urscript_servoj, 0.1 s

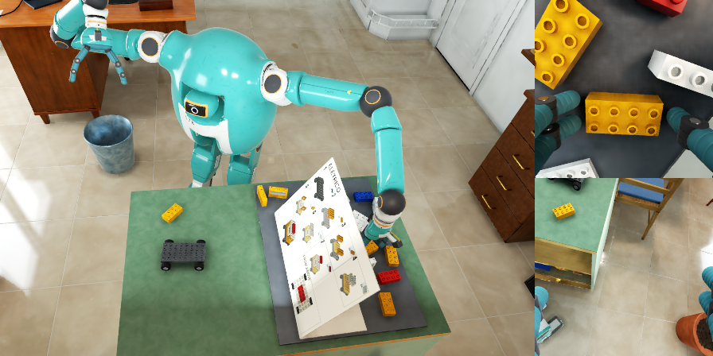R joints 45 84 32 141 -68 101 -69, 306 -260 1193, 57 29 -77, 68 -69 25, 126, tips 0 -75 146, 12 74 147, -12 74 147. L joints 56 109 -80 76 -60 61 -59, 306 689 889, 1 0 -100, 84 -55 0, 73, tips 0 46 146, 12 -45 147, -12 -45 147. Torso joints 468. Base. Camera 1080 588 1964, -63 -21 -75, -40 91 8
servoj([0.7836, 1.4613, 0.5640, 2.4605, -1.1912, 1.7667, -1.2079]) # right
rq_move(0) # right
set_thumb([0.000, -0.075, 0.146]) # right
set_index([0.012, 0.074, 0.147]) # right
set_middle([-0.012, 0.074, 0.147]) # right
servoj([0.9730, 1.9061, -1.4000, 1.3317, -1.0469, 1.0669, -1.0223]) # left
rq_move(106) # left
set_thumb([0.000, 0.046, 0.146]) # left
set_index([0.012, -0.045, 0.147]) # left
set_middle([-0.012, -0.045, 0.147]) # left
set_torso([0.468])
set_base([0.000, 0.000, 0.0000])

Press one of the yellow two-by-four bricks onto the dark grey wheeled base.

servoj([0.9717, 1.9106, -1.4007, 1.3404, -1.0472, 1.0630, -1.0193]) # left
rq_move(127) # left
set_thumb([0.000, 0.043, 0.146]) # left
set_index([0.012, -0.043, 0.147]) # left
set_middle([-0.012, -0.043, 0.147]) # left
set_base([0.000, 0.000, -0.0002])
